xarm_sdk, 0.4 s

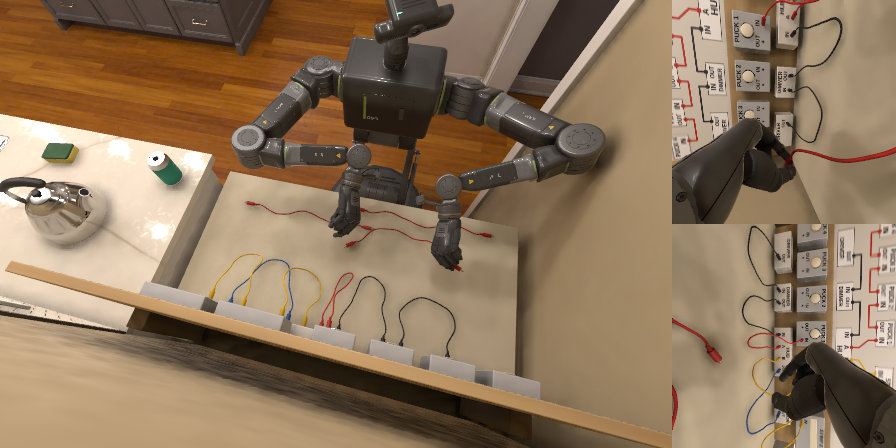R 481 -74 127, 49 -53 -69, 80 60 11, 9, tips 15 30 124, 16 64 126, 7 44 74, -10 40 66, -22 39 59. L 504 280 112, 38 62 -69, -90 42 -12, 2, tips 16 -34 125, 16 -58 126, 6 -44 64, -10 -42 57, -22 -42 51. Base. Camera 840 58 1013, -39 -14 -91, -24 97 -4
right.set_servo_cartesian([480.9, -73.9, 126.9, 171.2, 45.5, 120.5])
right.set_gripper_position(76)
right.move_thumb(15.0, 30.1, 124.2)
right.move_index(15.6, 63.7, 125.5)
right.move_middle(6.5, 43.6, 74.3)
right.move_ring(-10.1, 40.3, 65.9)
right.move_little(-21.8, 38.8, 59.1)
left.set_servo_cartesian([503.6, 280.3, 111.8, -170.2, 45.9, -108.2])
left.set_gripper_position(14)
left.move_thumb(15.9, -34.5, 124.7)
left.move_index(16.3, -57.8, 125.8)
left.move_middle(6.4, -44.3, 64.4)
left.move_ring(-9.8, -42.3, 56.7)
left.move_little(-22.2, -41.8, 51.5)
base.move(0.0, 0.0, 0.0)

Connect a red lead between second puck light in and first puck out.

right.set_servo_cartesian([468.9, -23.7, 60.6, 173.1, 45.8, 122.6])
right.set_gripper_position(75)
right.move_thumb(14.9, 29.3, 124.3)
right.move_index(15.5, 63.6, 125.5)
right.move_middle(5.7, 43.6, 74.2)
right.move_ring(-10.2, 39.7, 66.0)
right.move_little(-21.2, 39.1, 58.8)
left.set_servo_cartesian([503.7, 280.4, 111.6, -170.2, 46.0, -108.3])
left.set_gripper_position(3)
left.move_thumb(16.4, -42.0, 122.6)
left.move_index(17.3, -50.2, 123.5)
left.move_middle(6.4, -44.3, 64.5)
left.move_ring(-9.9, -42.3, 56.5)
left.move_little(-21.9, -41.7, 51.6)
base.move(-0.1, 0.0, 0.0)
